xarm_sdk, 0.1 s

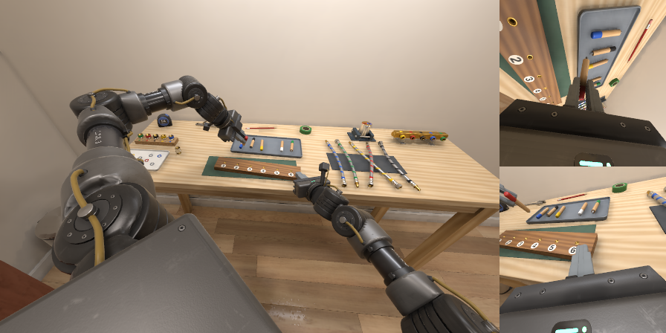R 593 354 33, 45 83 -33, 88 -47 0, 0. L 524 602 106, 62 -7 -78, 72 46 52, 13. Camera 103 64 534, 49 58 -65, 76 -64 0
right.set_servo_cartesian([592.6, 353.7, 33.3, -179.5, -70.9, 61.2])
right.set_gripper_position(0)
left.set_servo_cartesian([523.7, 601.8, 105.5, 146.2, 19.4, 109.9])
left.set_gripper_position(97)

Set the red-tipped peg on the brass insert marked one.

right.set_servo_cartesian([593.5, 352.5, 26.2, -179.6, -69.8, 61.2])
left.set_servo_cartesian([505.0, 605.7, 105.2, 151.2, 26.8, 116.3])
left.set_gripper_position(0)
